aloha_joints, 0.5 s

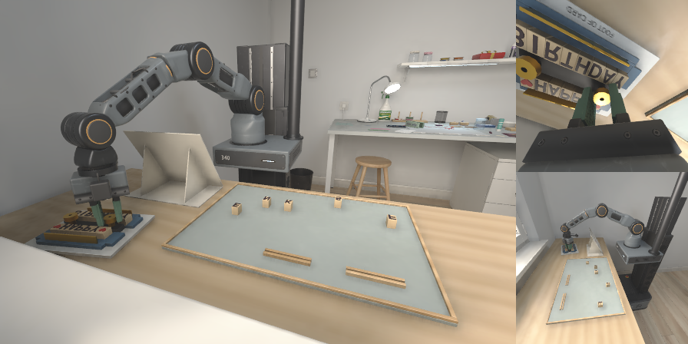R joints 10 62 60 0 59 122, 650 -105 48, 0 0 -100, -74 67 0, 24. Torso joints 458. Base. Camera 996 362 312, -89 -31 -33, -32 95 -1
[0.176, 1.074, 1.042, 0.001, 1.022, 2.133, 0.26, 0.458, 0.000, 0.000, 0.000]

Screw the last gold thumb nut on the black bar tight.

[0.176, 1.074, 1.040, -0.001, 1.025, 2.738, 0.42, 0.458, 0.000, 0.000, 0.000]
